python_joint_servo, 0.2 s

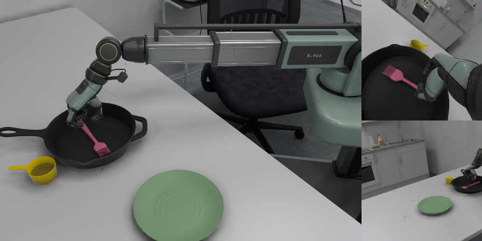R joints -16 93 170 166 19 -61 -33, 823 297 55, 0 0 -100, 70 71 0, 12, tips 17 28 107, 17 66 108, 6 43 74, -10 40 66. Torso joints 456. Camera 428 1010 695, 12 -76 -63, -99 -16 0
arm.servo_j([-0.285, 1.629, 0.170, 0.166, 0.340, -1.071, -0.581])
arm.gripper.move(0.012)
arm.move_thumb(0.017, 0.028, 0.107)
arm.move_index(0.017, 0.066, 0.108)
arm.move_middle(0.006, 0.043, 0.074)
arm.move_ring(-0.010, 0.040, 0.066)
torso.move(0.456)

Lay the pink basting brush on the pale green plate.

arm.servo_j([-0.284, 1.617, 0.170, 0.167, 0.341, -1.058, -0.586])
arm.move_middle(0.006, 0.043, 0.075)
